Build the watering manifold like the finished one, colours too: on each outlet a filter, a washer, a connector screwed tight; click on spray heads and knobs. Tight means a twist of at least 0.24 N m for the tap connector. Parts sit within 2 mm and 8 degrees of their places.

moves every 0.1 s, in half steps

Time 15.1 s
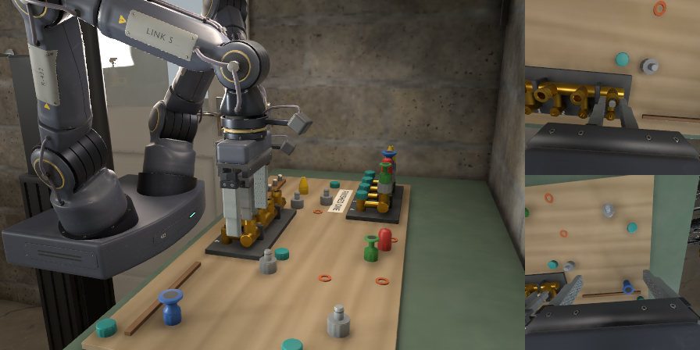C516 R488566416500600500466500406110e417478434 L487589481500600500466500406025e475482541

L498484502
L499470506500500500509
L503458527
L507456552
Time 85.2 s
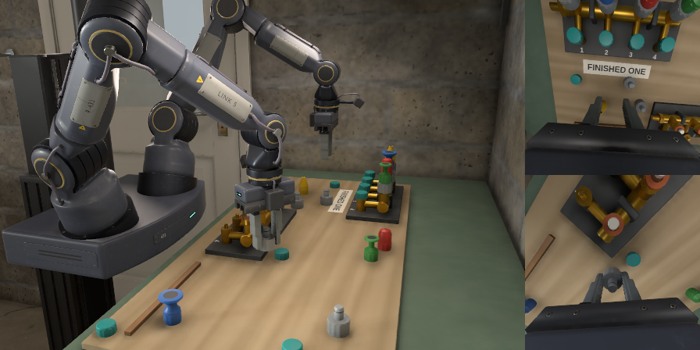C516 R495596462500600500583500555033e441493427 L541579565500600500466500406037e476479582

R492440568500402500500
R492448570500398500500
R493456572500398500500e520512504
R491462572500402500500
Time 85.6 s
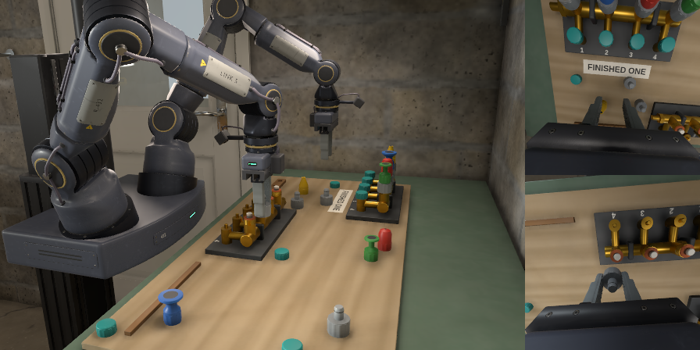C516 R494584477500600500523500597033e442493428 L541579565500600500466500406037e476479582

R491468572500406500500
R493478564500416500500
R494488554500430500500
R494496544502442500500
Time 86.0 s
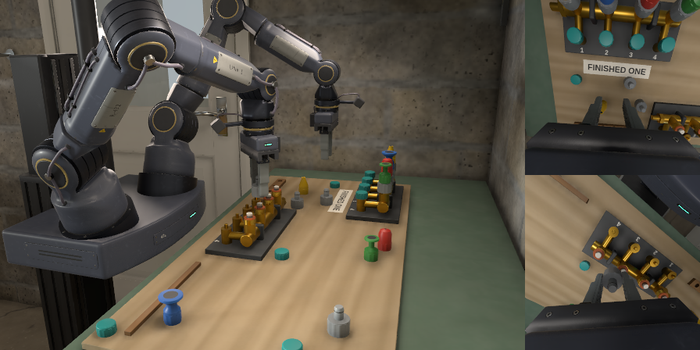C516 R493579491500600499460501592033e449496432 L541579565500600500466500406037e476479582

R494506531502456500500
R497516518500470500500
R496518509500482500500
R497516504
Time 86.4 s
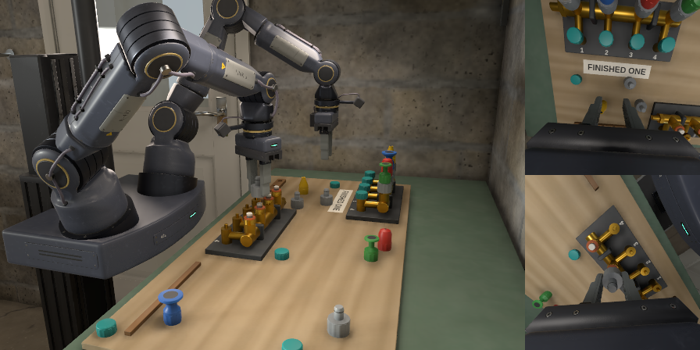C516 R492582496500600500439500579033e453499433 L541579565500600500466500406037e476479582

R498510500
R498506500
hold
hold
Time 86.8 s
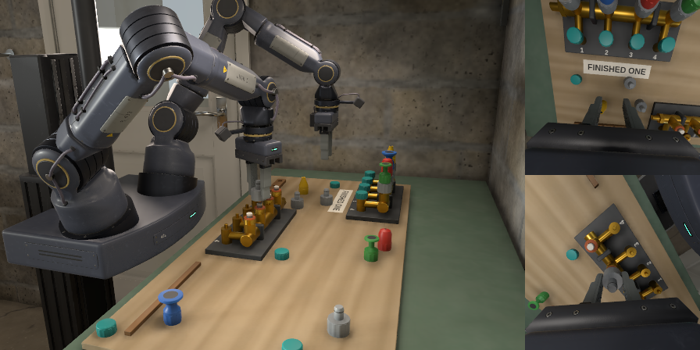C516 R492584497500600500438500579033e454500433 L541579565500600500466500406037e476479582

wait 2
R498508498
R498518498
R498524500
R498524502
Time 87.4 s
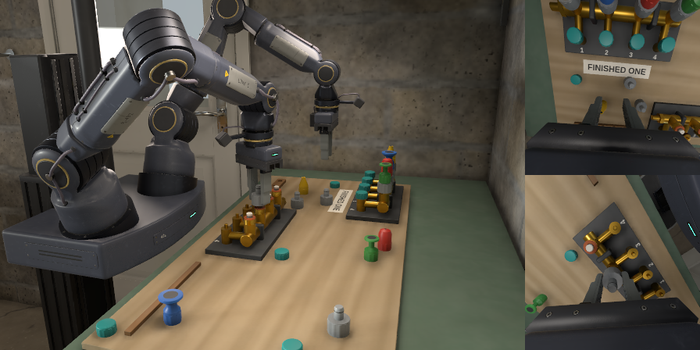C516 R493587496500600500438500579033e455501433 L541579565500600500466500406037e476479582

R498518500
R500510500
R498506500
hold
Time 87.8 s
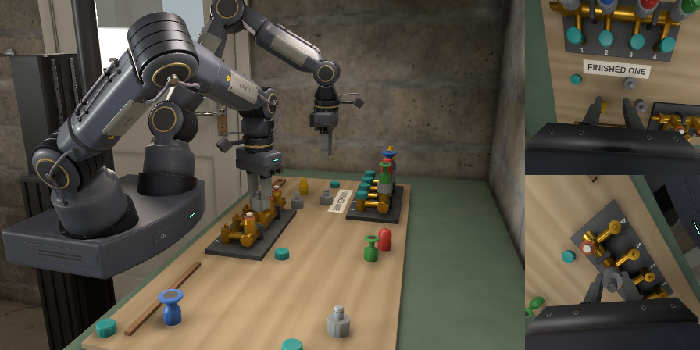C516 R493589496500600500438500579033e456502433 L541579565500600500466500406037e476479582

hold
R498502500500534500500
R498502498500572500500
R498504498500596500500e493480515
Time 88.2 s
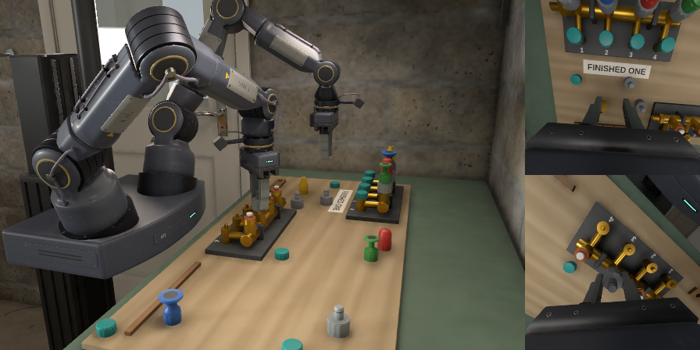C516 R493590496500600500468500595033e455500435 L541579565500600500466500406037e476479582

R498504498500612500500
R498502498500620500500
R496502497500618500500
R496502497500622500500
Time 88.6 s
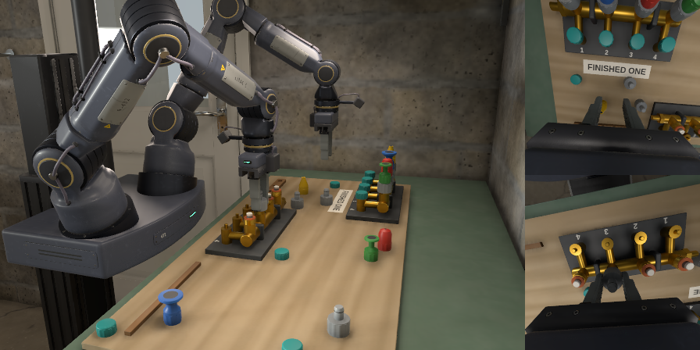C516 R493590496500600500552500586033e453494440 L541579565500600500466500406037e476479582

R496502497500624500500
R496502499500622500500
R496502499500622500500e489480527
R496502499500620500500
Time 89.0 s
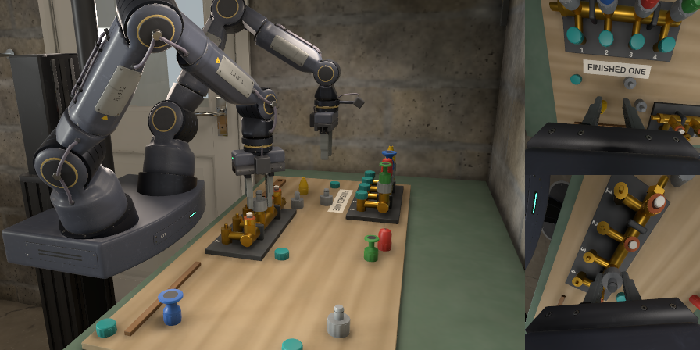C516 R492590496500600500599500513033e450488446 L541579565500600500466500406037e476479582

R496502499500622500500
R496502499500622500500
R496502499500622500500
R496502499500620500500
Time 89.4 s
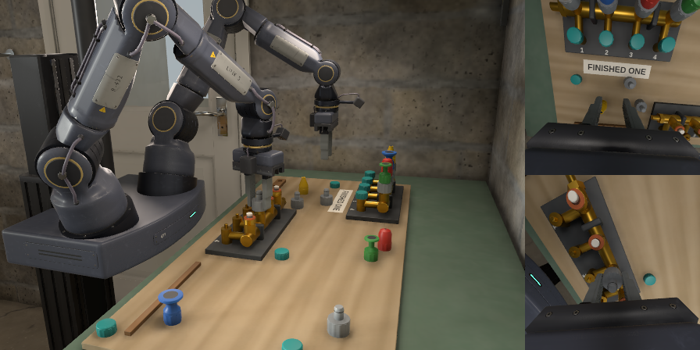C516 R492590496500600500572500431033e447484453 L541579565500600500466500406037e476479582

R498502500500620500500
R498502500500622500500
R498502500500622498500
R498502500500622498500
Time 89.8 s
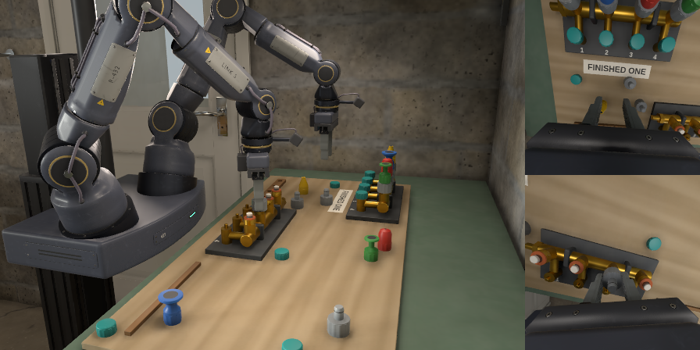C516 R492590496500600500491500400033e444480461 L541579565500600500466500406037e476479582

R498502500500618500500
R498502500500622500500
R498502500500622498500
R498502500500622500500
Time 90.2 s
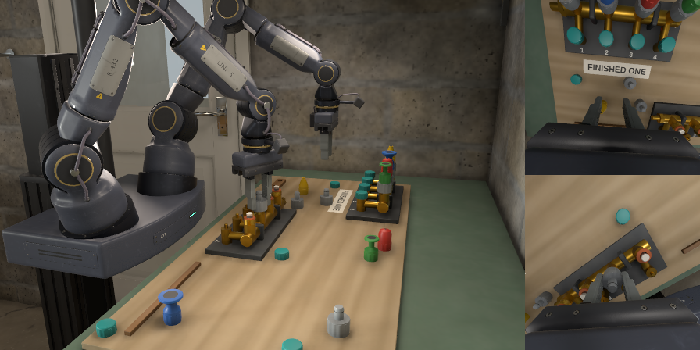C516 R492590497500600500417500445033e441478470 L541579565500600500466500406037e476479582

R498502500500620500500
R498502500500620498500e491498539
R498502500500622500500
R498502498500622500500
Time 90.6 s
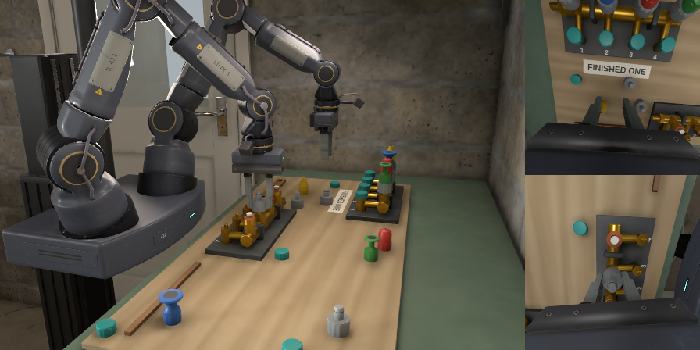C516 R493590497500600500405500531033e439477479 L541579565500600500466500406037e476479582

R498502498500616498500
R498502498500606500500
R498500498500586500500
R498500498500552498500
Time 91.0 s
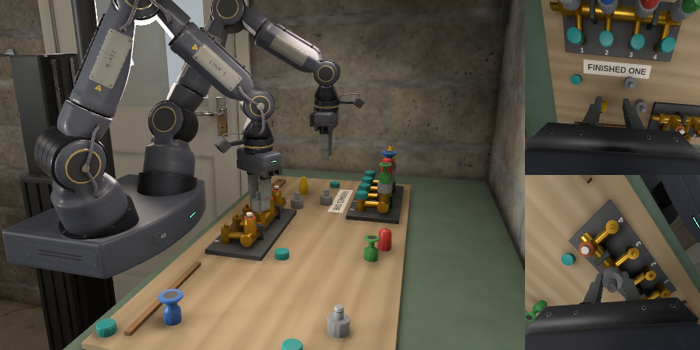C516 R493590496500600500447500585033e437477488 L541579565500600500466500406037e476479582

R498500500500520500500
hold
hold
R498500500500500500512
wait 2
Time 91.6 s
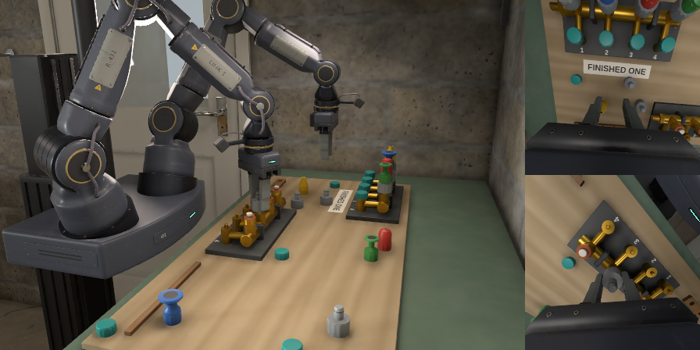C516 R493590496500600500450500587033e436477489 L541579565500600500466500406037e476479582

hold
hold
hold
R498500498500494498500
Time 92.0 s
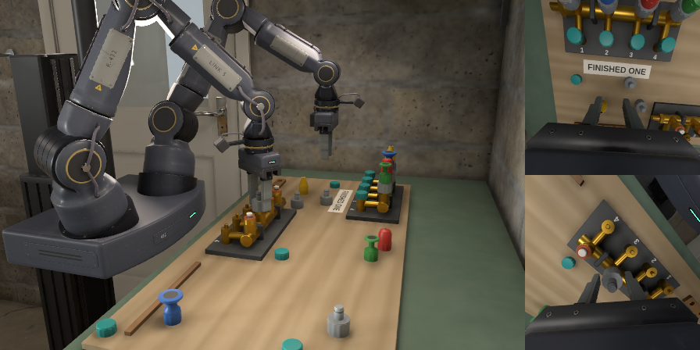C516 R493590497500600500450500587045e436477489 L541579565500600500466500406037e476479582

R496498497500466498500
R496498497500432500500
R496498499500404500500
R498498500500390500500
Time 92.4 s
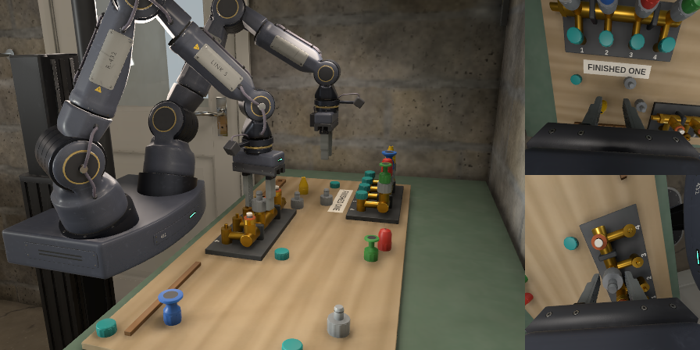C516 R493590496500600500412500547045e437477483 L541579565500600500466500406037e476479582

R496498499500384500500
R496498499500382500500
R496498499500384500500
R498500498500382500500e517508452
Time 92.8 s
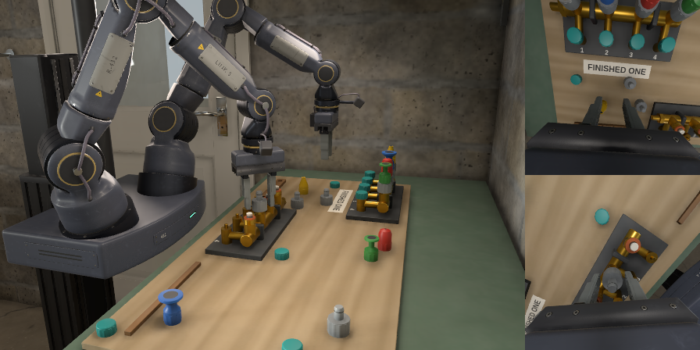C516 R492590496500600500408500460045e440477474 L541579565500600500466500406037e476479582

R498500498500380500500
R498498500500382500500
R498498500500380500500
R498500500500380500500
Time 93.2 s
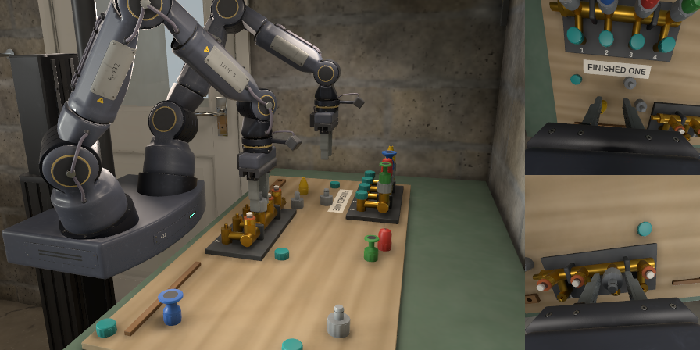C516 R493590496500600500474500404045e443479465 L541579565500600500466500406037e476479582

R496500499500382500500
R496500499500384500500
R498498500500380500500
R498498498500380500500
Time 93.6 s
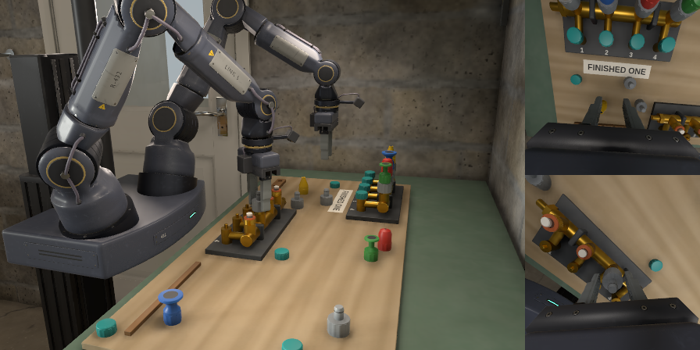C516 R492590496500600500558500419045e446482457 L541579565500600500466500406037e476479582

R498500500500382500500
R496500499500382500500
R498500500500382500500
R498500498500380500500
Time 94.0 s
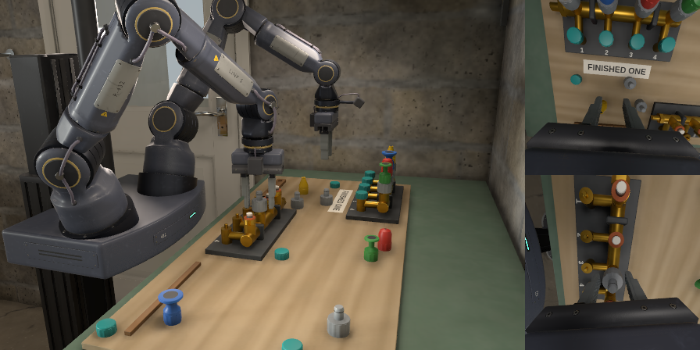C516 R492590496500600500600500495045e448486450 L541579565500600500466500406037e476479582

R498498500500380498500e517526464
R498498500500384498500
R498500500500380500500
R498500500500380500500
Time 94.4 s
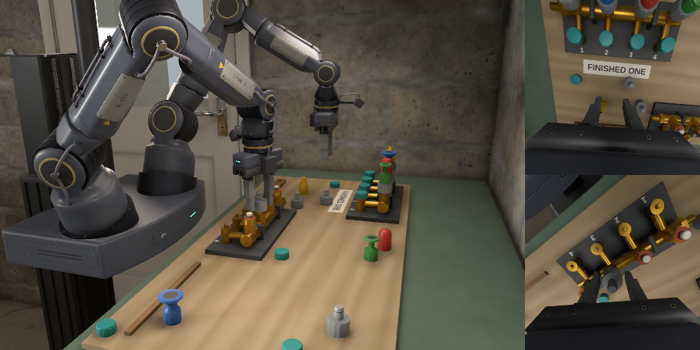C516 R492590496500600500568500574045e452492442 L541579565500600500466500406037e476479582

R498498500500380500500
R496500499500380500500
R498500500500380500500
R498500500500384500500
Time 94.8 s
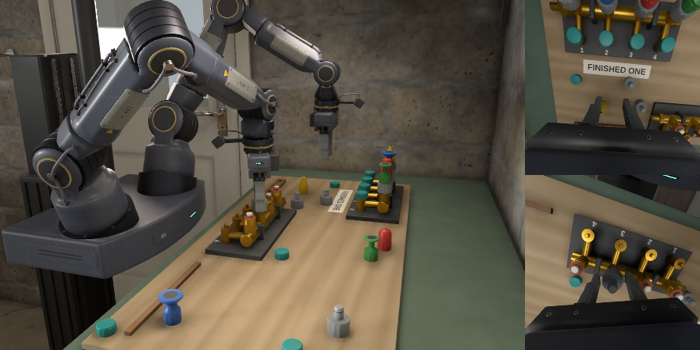C516 R493590496500600500485500599045e455498437 L541579565500600500466500406037e476479582

R498498500500394498500e512532476
R498498500500414498460
R496498499500450500460
R496500499500482500460
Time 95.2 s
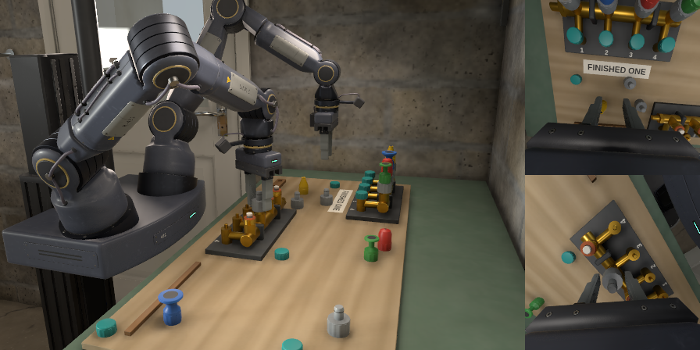C516 R492590496500600500438500578045e456503433 L541579565500600500466500406037e476479582

R498500500
hold
R498498500500502500490
R498498500500508500490
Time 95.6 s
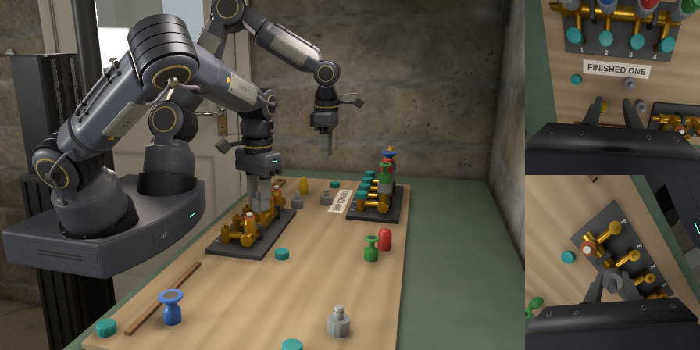C516 R492590496500600500438500579033e456503433 L541579565500600500466500406037e476479582

R498498500500536500490
R498498500500568500500
R498498500500594500500
R498498500500612500500
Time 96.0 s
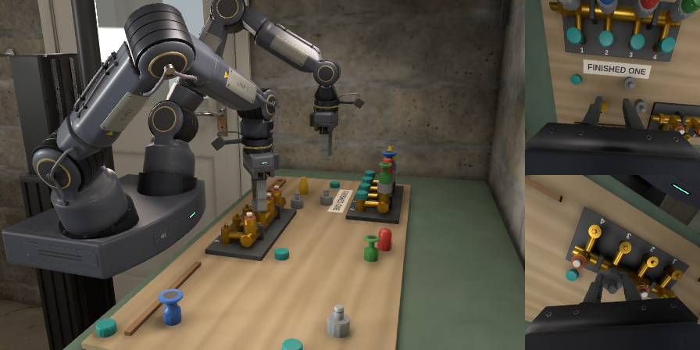C516 R492590496500600500489500599033e455499436 L541579565500600500466500406037e476479582

R498498500500620500500
R498498500500618500500e490476523
R498498500500620500500
R498498500500620500500
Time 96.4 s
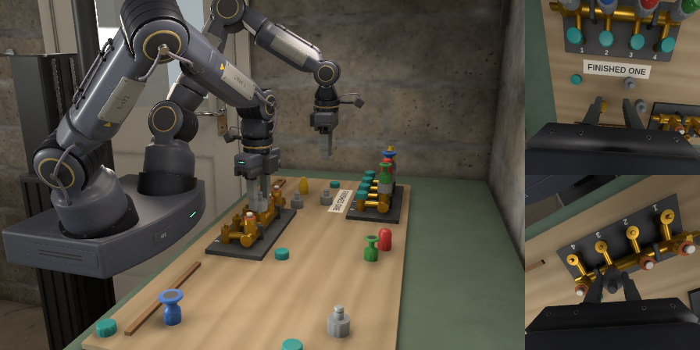C516 R492590496500600500571500571033e452493441 L541579565500600500466500406037e476479582

R498498500500620500500
R498498500500620500500
R498498498500618498500
R498498498500618498500
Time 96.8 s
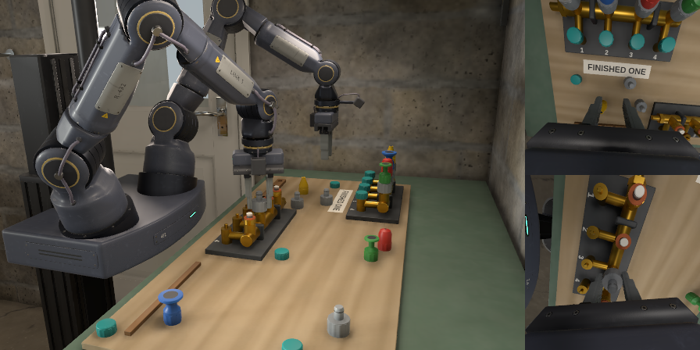C516 R492590496500600500599500489033e449487448 L541579565500600500466500406037e476479582

R498498498500620500500
R498498500500618498500
R498498500500616498500
R498498500500620498500
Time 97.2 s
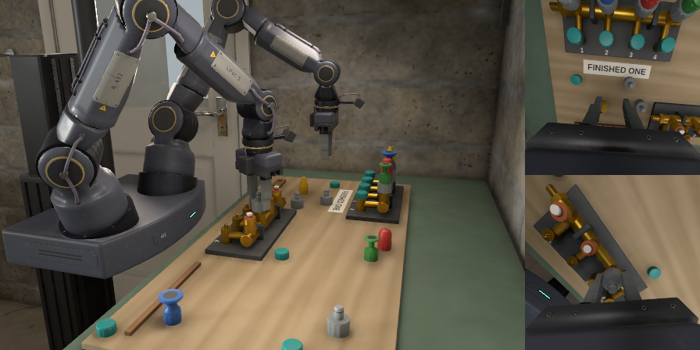C516 R492590496500600500554500416033e447483456 L541579565500600500466500406037e476479582

R496498499500620498500
R496498499500618498500
R496498499500620500500
R496498499500620500500e490492531
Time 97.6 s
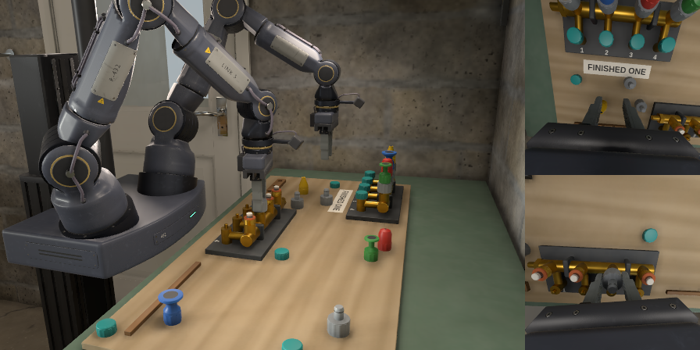C516 R493590496500600500468500405033e444480463 L541579565500600500466500406037e476479582

R496500499500620500500
R496500499500620500500
R496500499500620500500
R498500500500616500500
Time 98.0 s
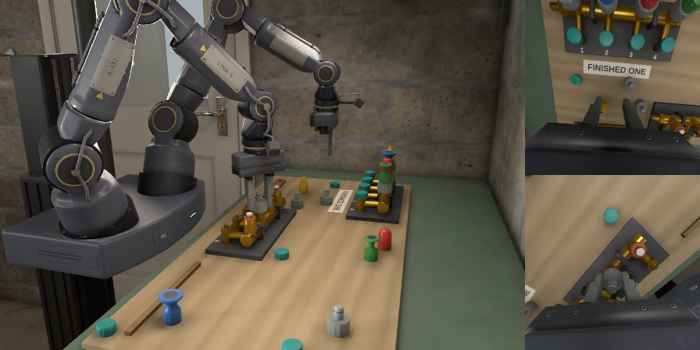C516 R492590496500600500406500465033e441478471 L541579565500600500466500406037e476479582

R498500500500618500500
R498500500500620500500
R498500500500616500500
R498500500500616500500
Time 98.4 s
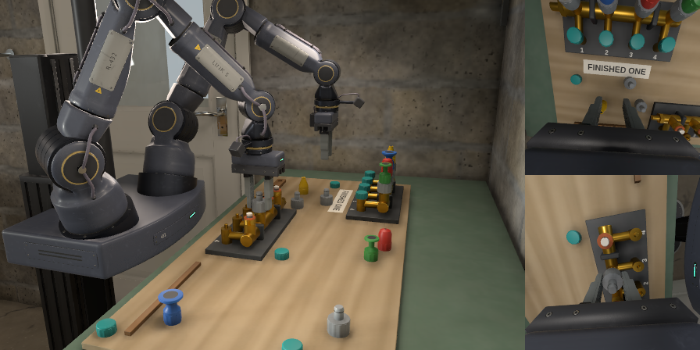C516 R492590496500600500414500551033e438477481 L541579565500600500466500406037e476479582

R498500500500604500500
R498498500500586500500
R498498500500550500500
hold
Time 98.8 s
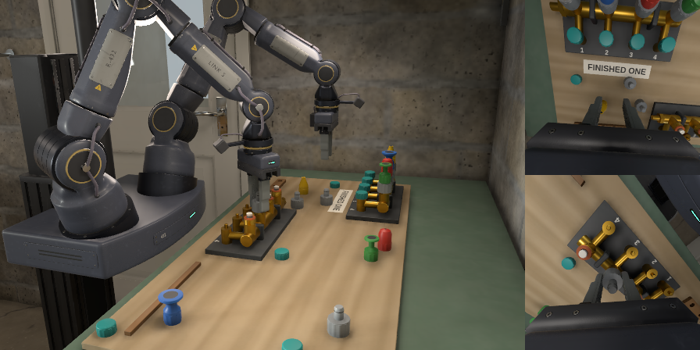C516 R492591496500600500450500587033e436477489 L541579565500600500466500406037e476479582

R498498500500502500500
hold
R498498500500500500512
hold
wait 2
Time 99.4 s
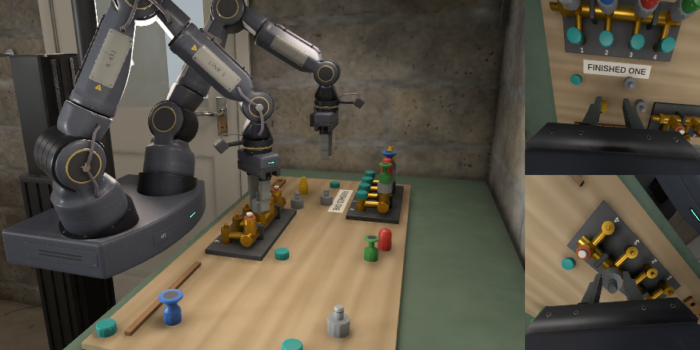C516 R492590496500600500451500587044e436477489 L541579565500600500466500406037e476479582

hold
hold
R498500498500494500500
R498500498500466500500
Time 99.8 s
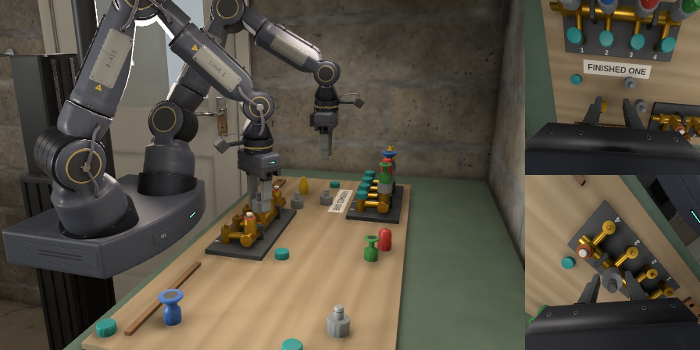C516 R493591496500600500446500584045e436477489 L541579565500600500466500406037e476479582

R498500500500432500500
R496498499500404500500e512498453
R496498499500388500500
R498498498500382500500
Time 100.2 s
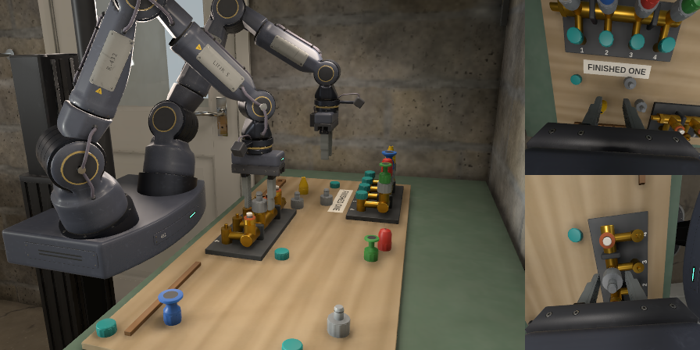C516 R492590496500600499403500526045e439477480 L541579565500600500466500406037e476479582

R498500500500382500500
R498498500502382500500
R496498499500382500500
R496500499500384500500
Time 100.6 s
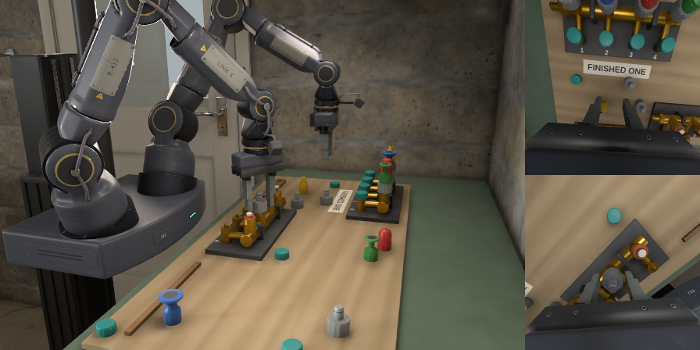C516 R492590496500600500419500442045e441478471 L541579565500600500466500406037e476479582

R496500499500382500500
R498498498500380500500
R498498498500382500500
R498498500500382500500
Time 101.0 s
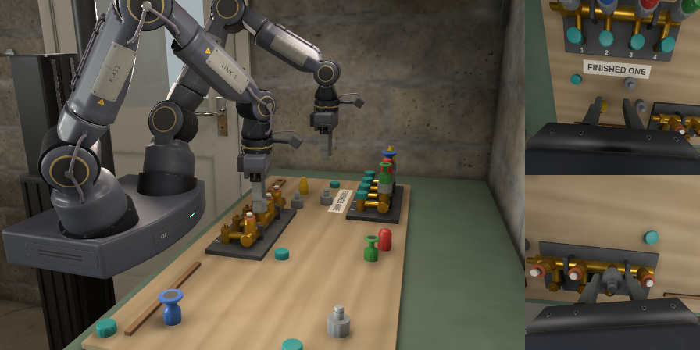C516 R492590496500600500495500400045e444480462 L541579565500600500466500406037e476479582

R498500500500384500500
R498500500500380500500
R498500500500382500500
R498500500500382500500
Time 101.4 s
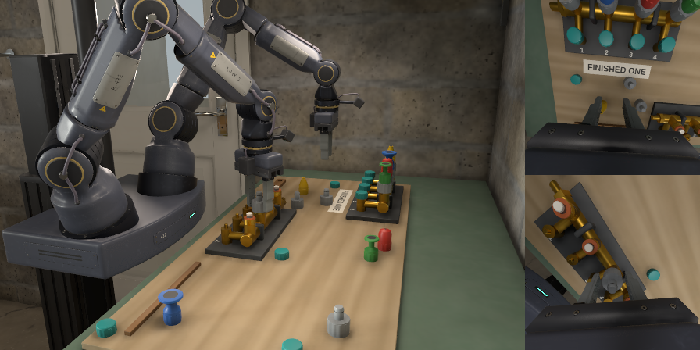C516 R493591496500600500575500433045e447483455 L541579565500600500466500406037e476479582

R498498500498382500500
R498498500498382500500e517524462
R496500499500382500500
R496500499500380500500
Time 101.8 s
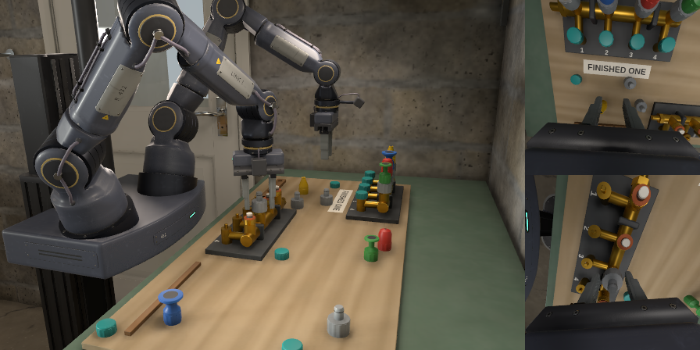C516 R492591496500600500599500516045e450488447 L541579565500600500466500406037e476479582

R498498500500380500500
R498498500500382500500
R498500498500382500500
R498500500500382500500
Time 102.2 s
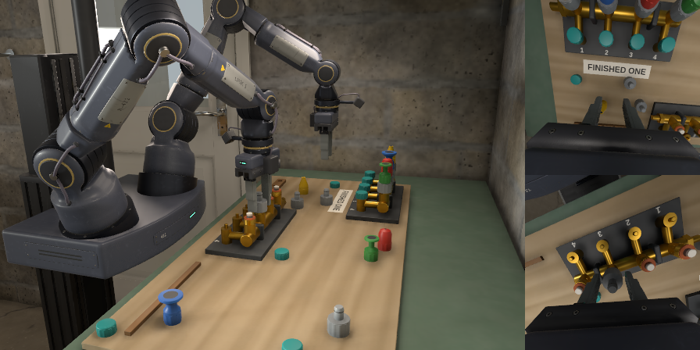C516 R492591496500600500549500587045e453494441 L541579565500600500466500406037e476479582

R498500500500382500500
R498500500500382500500
R496498499500384500500
R496498499500398500500
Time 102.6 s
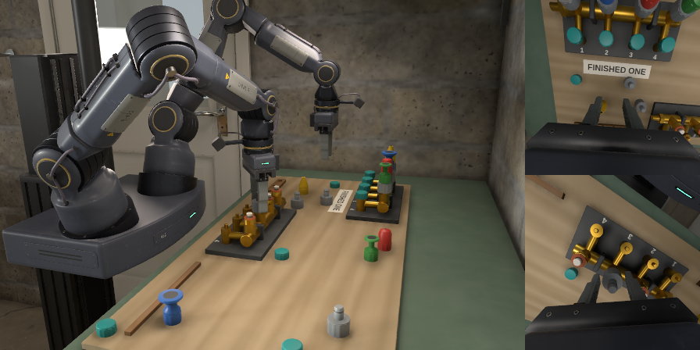C516 R492590496500600500465500594045e455500435 L541579565500600500466500406037e476479582

R498500500500416500460e512528480
R498500500500450500460
R498498500500482500460
hold
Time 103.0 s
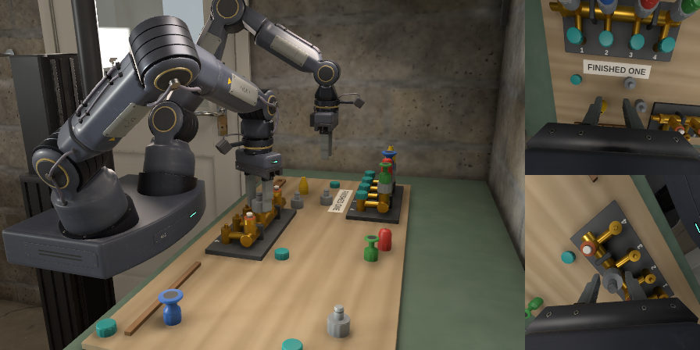C516 R492590496500600500438500578038e457503433 L541579565500600500466500406037e476479582

hold
R498500500500502500466
R498500500500506500500
R498500500500534498500
